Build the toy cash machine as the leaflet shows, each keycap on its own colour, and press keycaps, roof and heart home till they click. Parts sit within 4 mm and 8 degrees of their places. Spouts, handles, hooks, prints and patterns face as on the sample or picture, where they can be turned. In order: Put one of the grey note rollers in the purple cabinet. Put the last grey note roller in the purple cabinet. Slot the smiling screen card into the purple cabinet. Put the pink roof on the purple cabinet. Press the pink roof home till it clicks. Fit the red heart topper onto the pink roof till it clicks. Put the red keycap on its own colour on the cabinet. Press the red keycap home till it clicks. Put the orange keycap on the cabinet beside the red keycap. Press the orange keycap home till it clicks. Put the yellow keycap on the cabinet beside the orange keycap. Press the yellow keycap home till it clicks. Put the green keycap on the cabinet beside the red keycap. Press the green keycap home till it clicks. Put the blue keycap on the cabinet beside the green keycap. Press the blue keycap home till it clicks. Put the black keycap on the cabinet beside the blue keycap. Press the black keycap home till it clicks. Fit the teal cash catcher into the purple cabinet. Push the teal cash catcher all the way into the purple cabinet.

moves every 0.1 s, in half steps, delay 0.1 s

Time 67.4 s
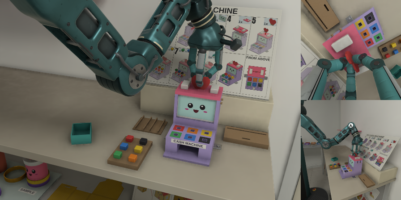C524 R534570442497600498402497482000t500494650i509505652m495503651e484550399

R500504500
R500502500
hold
hold
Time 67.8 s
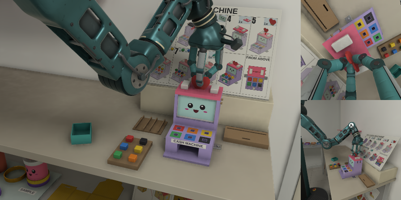C524 R534570442496600497402495482000t500494650i509505652m495503651e485550399

Rt500524483i464479468m531482470
Rt500511493i478487484m517490486
Rt500495500i498499497m498501498
Rt500489502i505503500m491505501
Rt500488503i506503500m490506502
Rt500489504i505503501m490506503
Rt500497501m496503501
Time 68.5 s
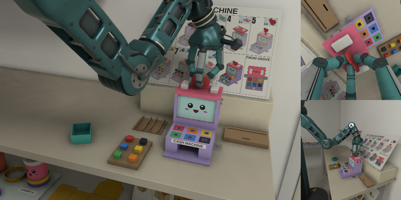C524 R534570442496600497402495482013t500485651i513508652m488507651e485550399

Rt500501500i501500500m499500500
R500486500i499500500
R500462500
R483448506502500496500t500495500i504502500m496502500
